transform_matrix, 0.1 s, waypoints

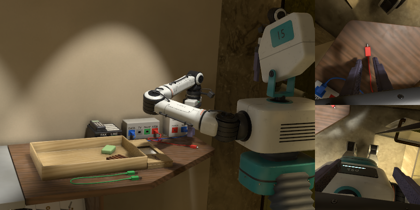R 215 -50 359, 0 0 -100, 0 -100 0, 128. L 442 192 67, 1 0 -100, -77 64 -1, 27. Base. Camera -1368 1054 642, 91 -35 -22, -35 -94 4
right matrix: 1.000 -0.001 0.000 0.215 -0.001 -1.000 0.001 -0.050 0.000 -0.001 -1.000 0.359; gripper: 0.128
left matrix: -0.640 -0.768 0.009 0.442 -0.768 0.640 0.000 0.192 -0.005 -0.007 -1.000 0.067; gripper: 0.027
base: 0.000 0.000 0.000

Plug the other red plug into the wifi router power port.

right matrix: 1.000 -0.001 0.000 0.215 -0.001 -1.000 0.001 -0.050 0.000 -0.001 -1.000 0.360
left matrix: -0.692 -0.721 0.000 0.432 -0.721 0.692 -0.002 0.184 0.002 -0.001 -1.000 0.058
